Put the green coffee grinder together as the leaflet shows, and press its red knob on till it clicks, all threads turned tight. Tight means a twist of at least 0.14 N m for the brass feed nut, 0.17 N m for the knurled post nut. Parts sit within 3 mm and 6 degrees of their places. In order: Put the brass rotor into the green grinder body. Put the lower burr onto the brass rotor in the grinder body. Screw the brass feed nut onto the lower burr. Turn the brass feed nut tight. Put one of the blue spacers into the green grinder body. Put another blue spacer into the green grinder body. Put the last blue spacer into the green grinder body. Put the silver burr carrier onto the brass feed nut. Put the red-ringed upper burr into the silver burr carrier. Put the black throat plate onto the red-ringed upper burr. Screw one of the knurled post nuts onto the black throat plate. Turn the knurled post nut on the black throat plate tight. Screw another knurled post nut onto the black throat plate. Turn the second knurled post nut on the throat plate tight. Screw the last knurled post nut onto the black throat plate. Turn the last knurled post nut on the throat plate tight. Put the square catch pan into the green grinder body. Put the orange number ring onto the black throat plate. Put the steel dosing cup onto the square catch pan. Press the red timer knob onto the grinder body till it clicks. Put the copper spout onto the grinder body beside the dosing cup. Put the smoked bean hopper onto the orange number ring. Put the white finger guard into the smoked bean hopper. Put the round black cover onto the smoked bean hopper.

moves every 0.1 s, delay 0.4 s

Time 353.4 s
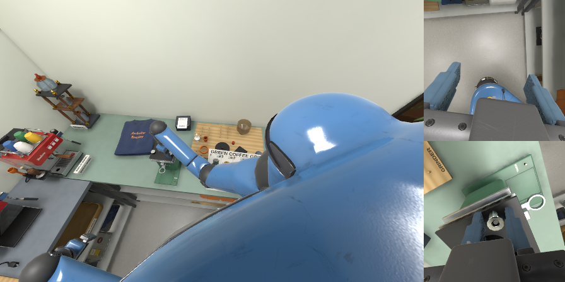C555 R439683356500600500465500406031e500642306 L370680243468594512537501593094e458654207 E462555

R500500500500449500500
R500500500500449500500
R500500500500449500500
R500500500500449500500
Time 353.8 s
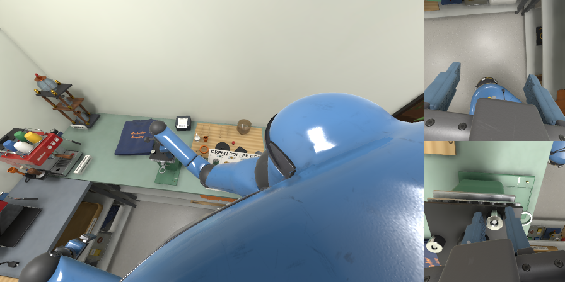C555 R439683356501600500533500406031e500642306 L370680243468594512537501593094e458654207 E462555

R501499500500449500500
R501499500500449500500
R500500500500449500500
R500500500500449500500
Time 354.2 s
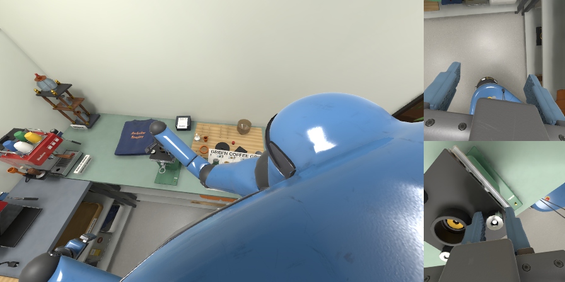C555 R439683356500600500590500457031e500642306 L370680243468594512537501593094e458654207 E462555

R500500500500449500500
R500500500500449500500
R500500500500449500500
R500499500500449500500
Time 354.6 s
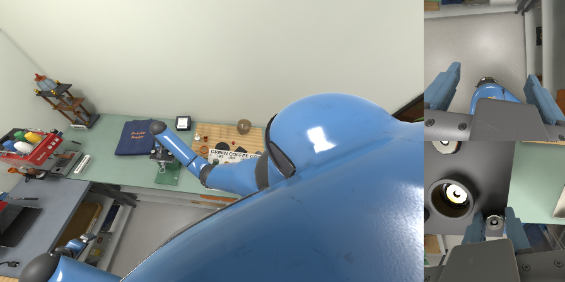C555 R439683356500600500594500534031e500642306 L370680243468594512537501593094e458654207 E462555

R500499500500449500500
R500499499501449500500
R500500499501449500500
R500500500500449500500
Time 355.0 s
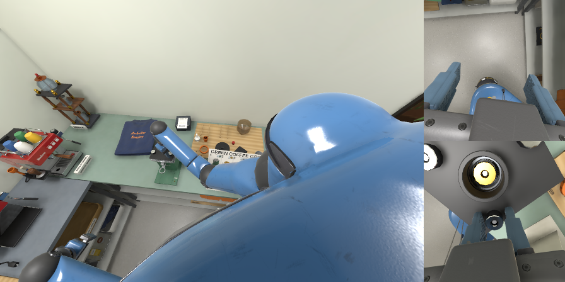C555 R439683356500600500543500590031e500642306 L370680243468594512537501593094e458654207 E462555

R500500500500450500500
R500500500500449500500
R500500500500449499500
R501499500500449500500
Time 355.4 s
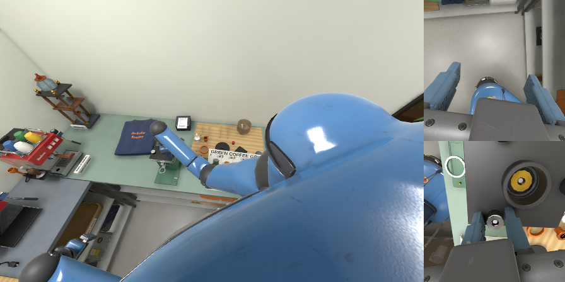C555 R439683356499600500466500594031e500642306 L370680243468594512537501593094e458654208 E462555

R500499500500449500500
R500500500501449500500
R500500500501449500500
R501500499500453500500
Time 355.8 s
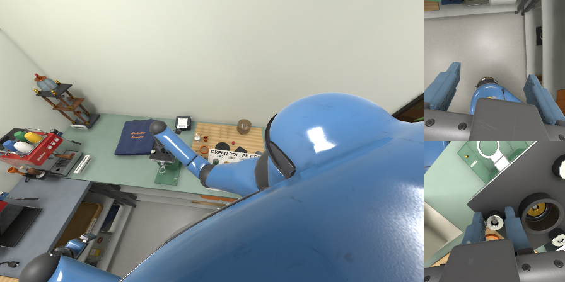C555 R439683356500600499410500543031e500642307 L370680243468594512537501593094e458654207 E462555

R500499499500471500500
R500500500500490500500
hold
R500500500500500500483
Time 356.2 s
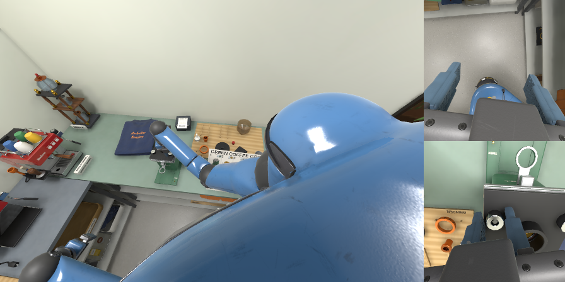C555 R439683356500600500405500469031e500642306 L370680243468594512537501593094e458654208 E462555

R500499500
hold
hold
hold
hold
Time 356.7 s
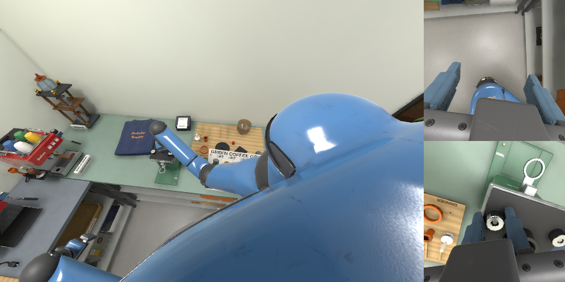C555 R439683355500600500408500460031e500642306 L370680243468594512537501593094e458654207 E462555

R500500500500504500500
R500500500500523500500
R500500500500544500500
R500500500500552500500
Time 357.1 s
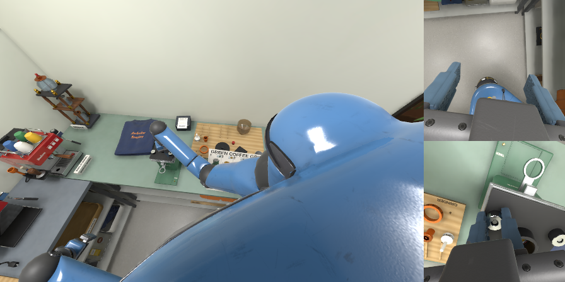C555 R439683356500600500408500460021e500642306 L370680243468594512537501593094e458654208 E462555

R501500500500553500500
R501500500500554501500
R501500500500554501500
R501500500500554500500
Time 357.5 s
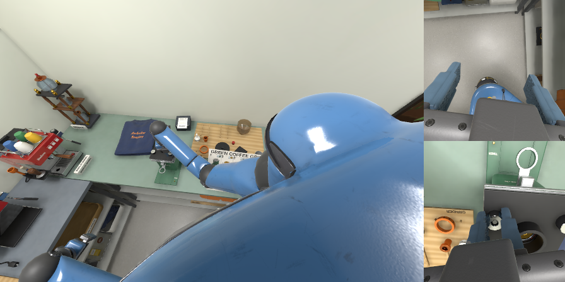C555 R439683356500600500400500505021e500642306 L370680243468594512537501593094e458654208 E462555

R501500500500554500500
R501500500500554501500
R501500500500554501500
R501500500500554500500
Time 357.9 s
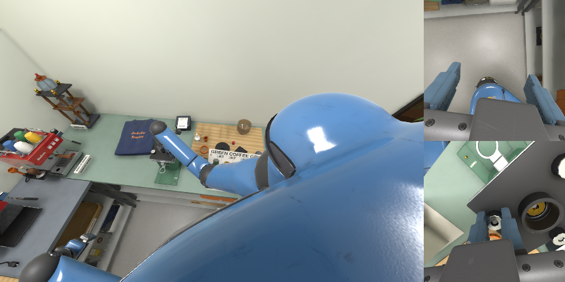C555 R440683356500600500436500576021e500642306 L371680243468594512537501593094e459654207 E462555

R501500500500554500500
R501500500500554500500
R501500500500554500500
R501500499500554500500
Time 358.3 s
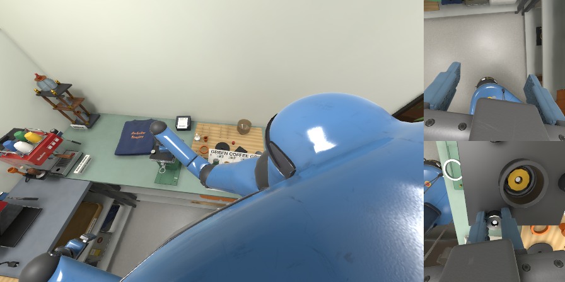C555 R439683356500600500513500599021e500642306 L371680243468594512537501593094e459654207 E462555

R501500499500554500500
R501500499500554500500
R501500499500554500500
R501500499500553500500
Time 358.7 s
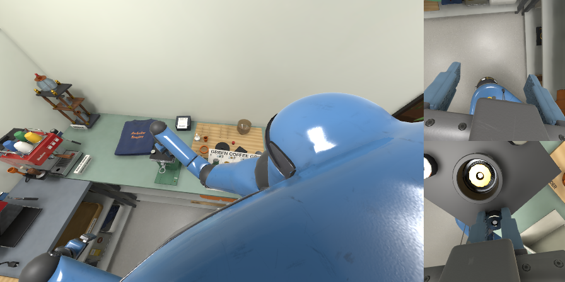C555 R439683356500600500582500557021e500642306 L371680243468594512537501593094e459654207 E462555

R501500499500550500500
R501500499500531500500
R501500499500510500500
hold
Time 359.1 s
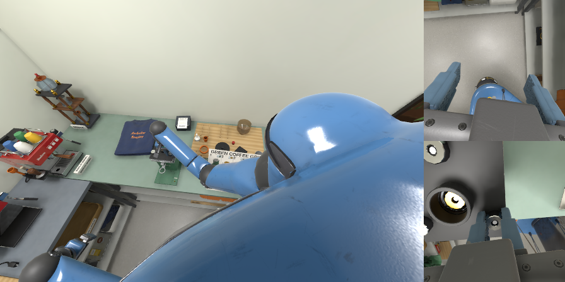C555 R439683356500600500598500478021e500642306 L370680242468594512537501593094e459654207 E462555

hold
R500500499500500500510
hold
hold
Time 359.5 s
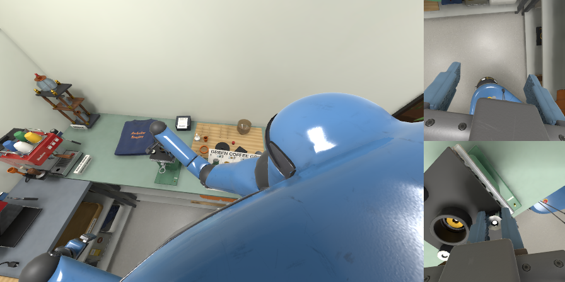C555 R440683356500600500583500444021e500642306 L371680242468594512537501593094e459654207 E462555

hold
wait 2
R500499500500488500500
R500499501500467500500
R500500501500453500500
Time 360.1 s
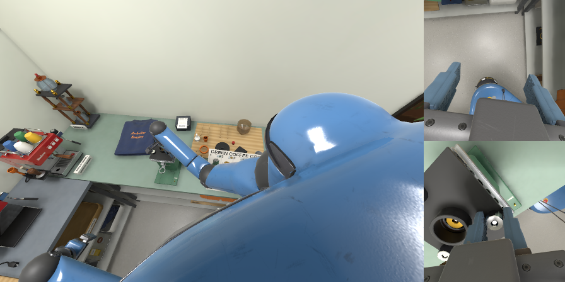C555 R439683355501600500583500444031e500642306 L370680243468594512537501593094e458654207 E462555

R501500500500450500500
R501500500500449500500
R500500500500449500500
R500500500500449500500
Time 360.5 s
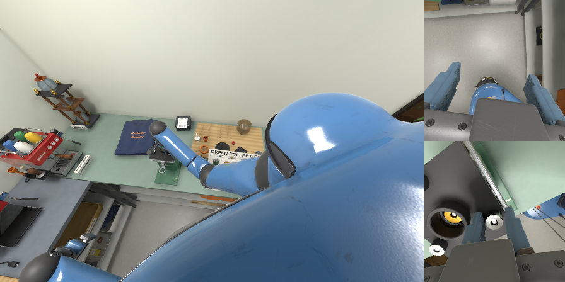C555 R439683356500600500596500474031e500642306 L370680243468594512537501593094e458654208 E462555

R500499500500449500500
R500499500500461500500
R500500500500482500500
R500500499
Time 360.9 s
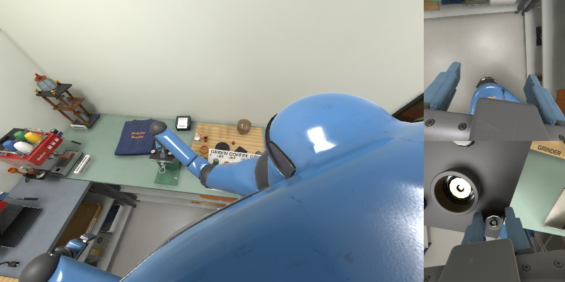C555 R440683356500600500587500549031e500642306 L370680243468594512537501593094e458654208 E462555

hold
R500499500500500500483
hold
R500500500
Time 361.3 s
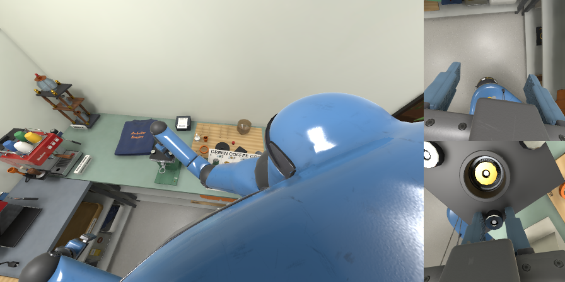C555 R440683356500600500556500583031e500642306 L370680243468594512537501593094e458654207 E462555

hold
hold
hold
R500500500500509500491
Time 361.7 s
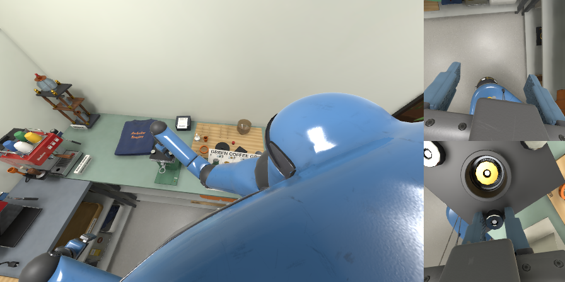C555 R439683356500600500556500583022e500642306 L370680243468594512537501593094e458654208 E462555

R500500500500526500500
R500500500500537500500
R500500500500540500500
R500500500500541500500
R500500500500541500500
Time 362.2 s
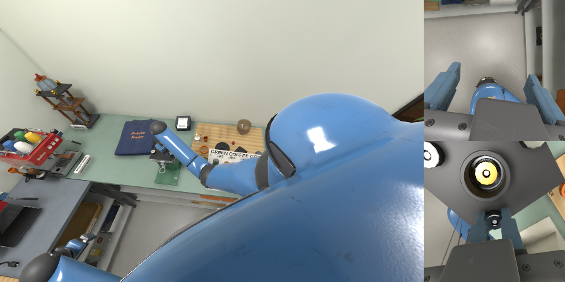C555 R439683356500600500565500576021e500642306 L370680243468594512537501593094e458654208 E462555

R501500500500539500500
R501500500500538500500
R501500500500529500500
R501500500500514500500
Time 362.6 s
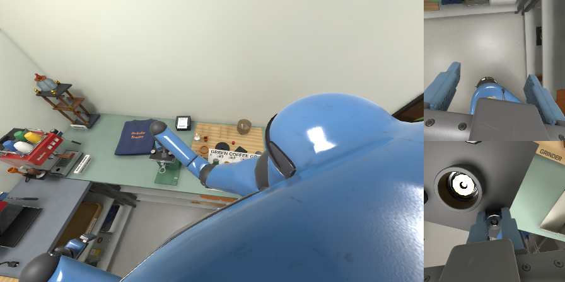C555 R439683356500600500597500524021e500642306 L370680243468594512537501593094e458654208 E462555

hold
hold
R501500500500512500500
R501500500500520500500
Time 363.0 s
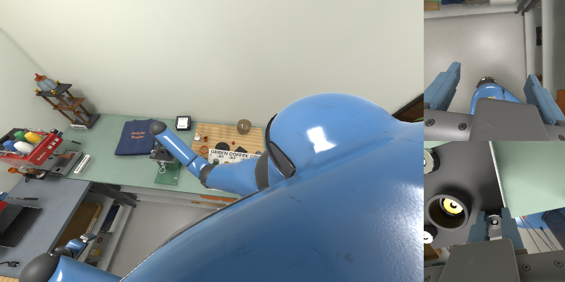C555 R440683356500600500598500478021e500642306 L371680243468594512537501593094e459654208 E462555

R501500500500514500500
R501500500500506500500
hold
hold
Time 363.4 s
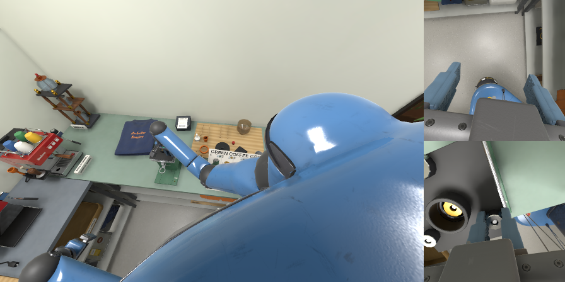C555 R439683355500600500595500468022e500642306 L371680243468594512537501593094e459654208 E462555

R501500500500502500511
hold
hold
hold
